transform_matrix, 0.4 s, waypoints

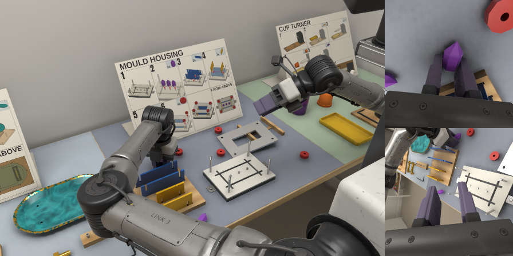R 466 -70 228, 41 71 -57, 42 -71 -57, 29. L 619 170 12, 0 0 -100, -70 -71 -1, 22. Base. Camera -74 454 693, 70 -40 -59, -50 -86 -1
right matrix: 0.810 0.416 0.413 0.466 0.001 -0.705 0.709 -0.070 0.586 -0.574 -0.571 0.228; gripper: 0.029
left matrix: 0.715 -0.699 0.003 0.619 -0.699 -0.715 0.005 0.170 -0.001 -0.006 -1.000 0.012; gripper: 0.022
base: 0.000 0.000 0.000

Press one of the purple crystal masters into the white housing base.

right matrix: 0.810 0.416 0.413 0.471 0.001 -0.705 0.709 -0.060 0.586 -0.574 -0.572 0.220
left matrix: 0.715 -0.699 0.003 0.619 -0.699 -0.715 0.004 0.170 -0.001 -0.005 -1.000 0.025; gripper: 0.000
